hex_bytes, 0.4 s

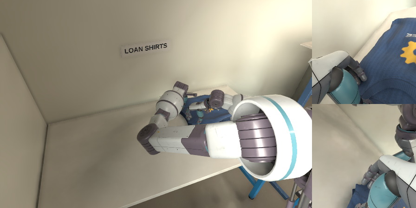R 256 887 959, 0 100 0, -75 0 66, 50, tips 21 23 153, 30 93 155, 6 93 154. L 198 890 1120, 1 100 -1, -19 -1 -98, 50, tips 21 -23 153, 30 -93 155, 6 -93 155. Base. Camera 959, 0 62 79, 100 1 0

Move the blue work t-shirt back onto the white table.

80480881580080080093A8008008008008008008008008007FE7F8811800800800948800800800800800800800800800800800800
